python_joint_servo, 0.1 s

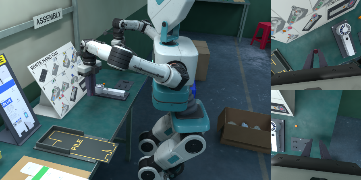R joints 104 67 -84 123 -75 103 -107, 357 -281 107, 0 0 -100, -25 -97 0, 30. L joints 120 27 -113 94 116 -81 27, 466 120 95, 0 1 -100, -53 -85 0, 19. Torso joints 231. Base. Camera 235 1311 755, 0 -88 -47, -100 -2 4
right.servo_j([1.822, 1.161, -1.463, 2.140, -1.303, 1.797, -1.872])
right.gripper.move(0.030)
left.servo_j([2.094, 0.473, -1.966, 1.640, 2.026, -1.422, 0.476])
left.gripper.move(0.019)
torso.move(0.231)
base.move(0.000, 0.000, 0.000)

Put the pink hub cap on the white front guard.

right.servo_j([1.822, 1.162, -1.463, 2.141, -1.303, 1.797, -1.873])
left.servo_j([2.078, 0.332, -1.930, 1.576, 2.056, -1.412, 0.554])
left.gripper.move(0.015)
